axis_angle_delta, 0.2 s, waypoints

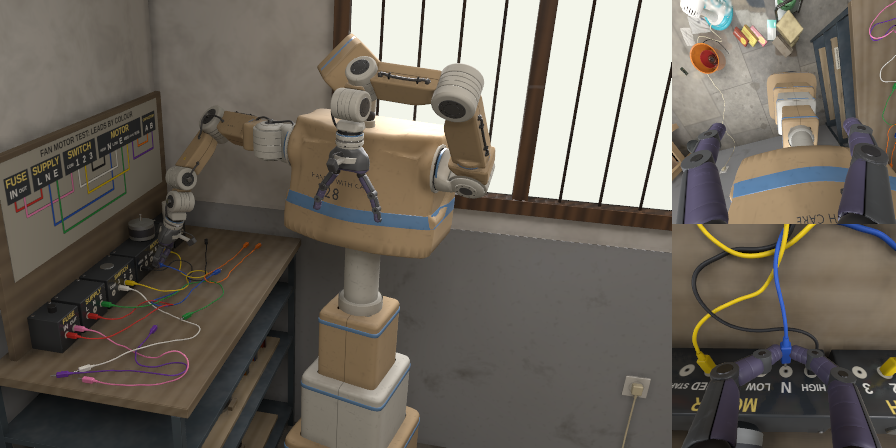R 61 -675 49, 8 -35 -93, 98 21 0, 5, tips 0 -9 144, 0 13 145. L 275 69 452, 0 0 -100, 0 -100 0, 126, tips 0 75 146, 0 -74 147. Base. Camera 1508 630 981, -83 -40 -38, -44 90 3

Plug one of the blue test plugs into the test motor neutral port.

right position: 0.5 -1.5 0.0; rotation: -0.32 -0.83 -0.45 0.4; gripper: 0.0; thumb: 0.0 2.9 -2.0; index: 0.0 -4.4 -3.2
left position: 0.0 0.0 0.0; rotation: -0.77 -0.64 0.05 0.1
base: -0.1 0.0 0.0
